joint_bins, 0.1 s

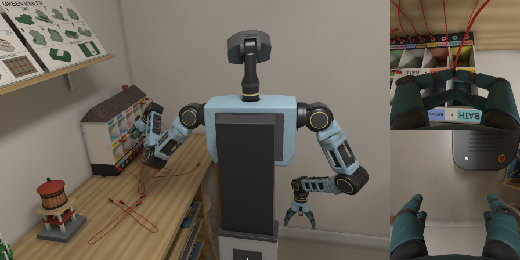R joints -6 32 -44 91 20 -64 -48, 265 -199 657, 0 0 -100, 0 100 0, 112, tips 19 -66 131, 19 66 131, -19 66 131, -19 -66 131. L joints -8 41 37 110 1 -98 -35, 339 673 1064, 7 72 -70, -100 10 0, 2, tips 19 8 109, 19 -10 109, -19 -5 107, -19 5 107. Torso joints 790. Base. Camera -1065 -129 1681, 89 28 -36, 27 -96 -8

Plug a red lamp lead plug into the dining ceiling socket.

128 128 128 128 128 128 128 255 128 128 128 128 128 128 128 128 128 128 128 128 151 135 108 108 127 128 133 0 128 127 127 128 130 126 128 129 126 128 126 126 128 128 128 128
